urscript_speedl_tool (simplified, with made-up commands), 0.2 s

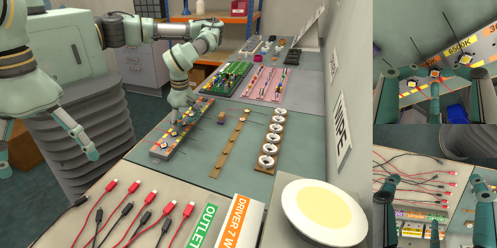R -261 247 309, 0 100 0, 73 0 69, 142, tips 0 -82 147, 71 41 147, -71 41 147. L -37 433 654, 0 100 9, -49 8 -87, 29, tips 0 23 132, 20 -11 132, -19 -11 132. Base. Camera 470, -3 56 83, 100 6 0

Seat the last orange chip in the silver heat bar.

right: speedl(in_tool([0.000, 0.000, 0.000, 0.00, 0.00, 0.00]), a=5)
right: rq_move(0)
right: set_thumb([0.000, 0.000, 0.000])
right: set_index([0.000, 0.000, 0.000])
right: set_middle([0.000, 0.000, 0.000])
left: speedl(in_tool([0.089, -0.078, -0.103, -0.03, 0.05, 0.04]), a=5)
left: rq_move(202)
left: set_thumb([0.000, 0.000, 0.000])
left: set_index([0.000, 0.000, 0.000])
left: set_middle([0.000, 0.000, 0.000])
set_base([0.000, 0.000, 0.00])
